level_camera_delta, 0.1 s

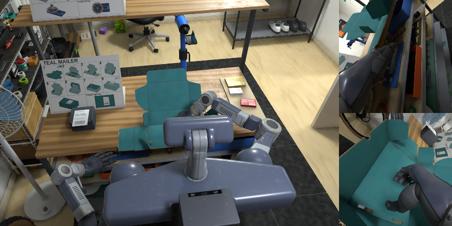R 54 1039 905, 0 100 1, -100 0 -7, 57, tips 15 11 125, 21 82 125, 3 84 125, -12 84 121, -28 86 109. L -369 1116 717, 0 94 34, -79 21 -58, 29, tips 56 -104 74, 27 -142 99, 4 -154 102, -18 -144 98, -40 -123 85. Base. Camera 1926, -2 71 71, 100 2 0

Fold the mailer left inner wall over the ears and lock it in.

R501512500499500499502t499501500i499502501m499505501r500500500l500501500 L500500501500500500501t500500500i501498497m500501501r500500500l500500499 B500500500
